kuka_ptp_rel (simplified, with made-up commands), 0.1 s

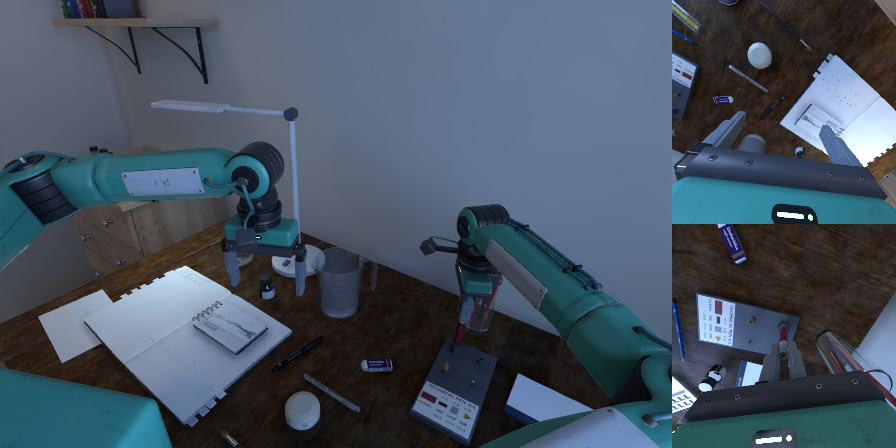R joints 90 61 -88 85 89 -92 111, 631 -463 125, 0 -1 -100, 100 4 0, 13. L joints 102 6 -83 93 -78 97 -91, 492 -96 250, 0 0 -100, 0 100 0, 110. Torso joints 514. Base. Camera 11 -314 650, 86 17 -48, 20 -98 1

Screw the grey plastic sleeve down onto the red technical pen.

R: PTP_REL {A1 -0.47, A2 0.07, A3 0.58, A4 0.04, A5 -0.19, A6 -0.10, A7 11.10}
R: GRIP(0.0)
